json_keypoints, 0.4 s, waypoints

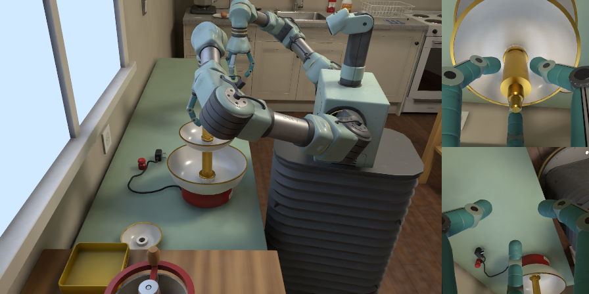R 406 -305 264, 0 0 -100, -72 70 0, 59, tips 0 -38 146, 32 19 146, -33 19 146. L 424 152 264, 0 0 -100, -74 67 0, 38, tips 0 27 147, 24 -14 147, -23 -13 146. Base. Camera 223 1095 733, 15 -85 -50, -98 -19 3
{"right": {"points": [406.8, -305.3, 384.0, 434.8, -332.6, 263.9, 377.9, -277.5, 264.2], "thumb": [0.0, -37.9, 146.4], "index": [32.2, 18.5, 146.4], "middle": [-32.8, 18.9, 146.3]}, "left": {"points": [424.2, 152.0, 384.2, 402.7, 171.9, 264.3, 445.6, 132.7, 264.2], "thumb": [0.0, 27.3, 146.9], "index": [23.6, -13.8, 146.7], "middle": [-23.0, -13.3, 146.2]}, "base": [0.0, 0.0, 0.000]}

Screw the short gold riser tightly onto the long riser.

{"right": {"points": [406.8, -305.2, 384.0, 434.6, -332.2, 263.9, 378.3, -277.7, 264.2], "thumb": [0.0, -36.4, 146.3], "index": [32.1, 18.7, 146.4], "middle": [-33.1, 19.2, 146.3]}, "left": {"points": [424.7, 153.3, 384.5, 408.2, 169.9, 264.4, 441.7, 135.4, 264.7], "thumb": [0.0, 21.3, 146.9], "index": [19.6, -10.8, 146.7], "middle": [-19.0, -11.3, 146.2]}, "base": [0.0, -0.3, 0.000]}
